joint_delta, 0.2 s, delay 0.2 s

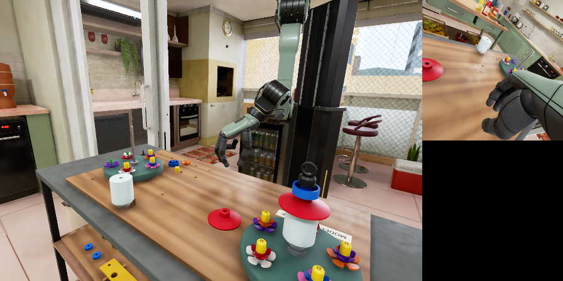R joints -48 -6 115 -34 -91 59, 428 222 91, 2 -1 -100, 95 -31 2, 26, tips 20 33 149, 31 78 150, 8 79 150, -13 48 79. Torso joints 816. Base. Camera 725 826 345, -33 -91 -26, -94 33 3

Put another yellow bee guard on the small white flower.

R348541447474425622501t500499499i500500500m500500500r500500500 B500500500
